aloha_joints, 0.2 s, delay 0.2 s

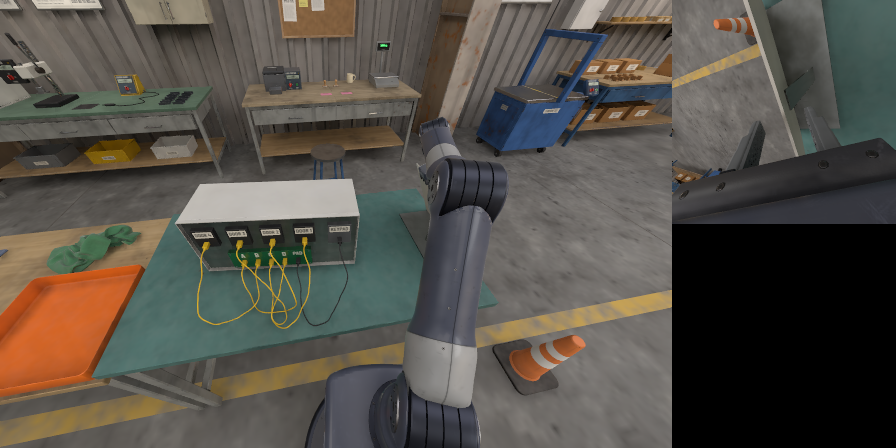R joints 12 50 42 -24 80 -19, 656 -214 298, 6 -42 -91, -16 89 -42, 52. Torso joints 591. Base. Head 0 45. Camera 24 153 760, 71 0 -70, 0 -100 0
[0.204, 0.870, 0.739, -0.419, 1.392, -0.327, 0.47, 0.591, 0.000, 0.000, 0.000, -0.001, 0.781]

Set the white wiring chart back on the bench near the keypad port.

[0.238, 0.928, 0.776, -0.422, 1.287, -0.323, 0.30, 0.591, 0.000, 0.000, 0.000, 0.001, 0.780]
